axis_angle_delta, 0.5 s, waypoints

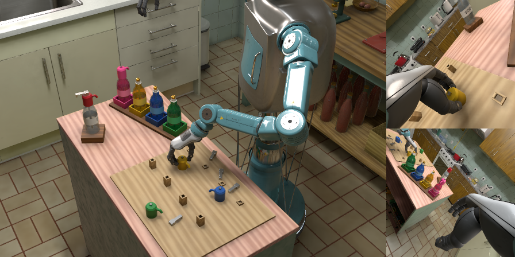R 462 -418 1164, 0 0 -100, 76 65 1, 67, tips 15 5 124, 21 88 125, 4 87 125. L 468 308 923, -1 0 -100, -100 -8 1, 32, tips 15 -22 125, 24 -68 126, 7 -69 126. Base. Camera 701 1539 2098, -17 -75 -63, -98 22 0

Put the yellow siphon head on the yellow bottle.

right gripper: 6.7; thumb: 0.0 0.0 0.0; index: 0.0 0.1 0.0; middle: 0.0 0.0 0.0
left position: 0.0 0.0 1.6; rotation: -0.03 -0.15 -0.99 1.5; gripper: 1.5; thumb: 0.1 -1.1 -0.2; index: -0.1 0.5 -0.2; middle: 0.0 0.4 -0.1
